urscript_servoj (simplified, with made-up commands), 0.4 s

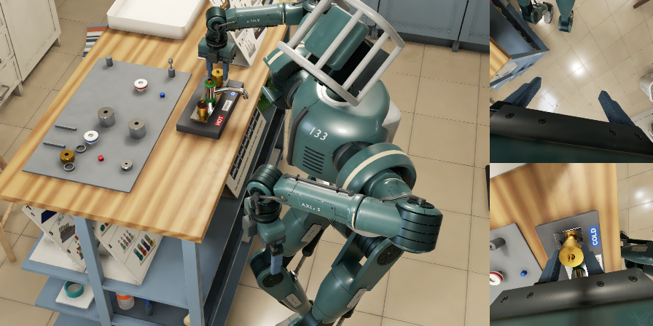R joints 93 135 -96 117 -94 88 114, 121 -575 86, 0 0 -100, -74 68 0, 39. L joints -26 127 45 123 125 -82 53, 343 237 257, 0 0 -100, 0 100 0, 110. Torso joints 405. Base. Camera 768 1090 1485, -29 -64 -71, -91 41 0
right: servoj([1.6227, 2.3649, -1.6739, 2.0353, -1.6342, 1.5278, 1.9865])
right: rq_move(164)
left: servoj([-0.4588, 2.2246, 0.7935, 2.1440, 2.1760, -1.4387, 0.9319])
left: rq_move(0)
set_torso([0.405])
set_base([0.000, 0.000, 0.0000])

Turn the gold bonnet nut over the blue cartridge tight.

right: servoj([1.6610, 2.3740, -1.6919, 2.0370, -1.6635, 1.5435, 2.8416])
right: rq_move(182)
left: servoj([-0.4628, 2.2231, 0.7897, 2.1512, 2.1692, -1.4310, 0.9360])
set_torso([0.408])
